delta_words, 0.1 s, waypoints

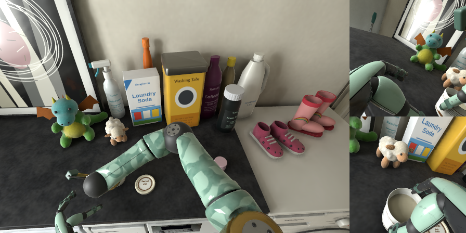R -200 546 316, -31 94 14, 41 0 91, 58, tips 13 6 105, 18 79 107, 3 74 105. L -263 540 227, 35 34 87, 93 0 -37, 81, tips 13 10 103, 18 -89 104, 3 -90 105. Camera 600, 0 67 75, 100 0 0

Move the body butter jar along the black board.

R left 24 down 7 near 12 ccw 1 close 15t501523497i500492501m500489498 L right 0t500500500m500500500
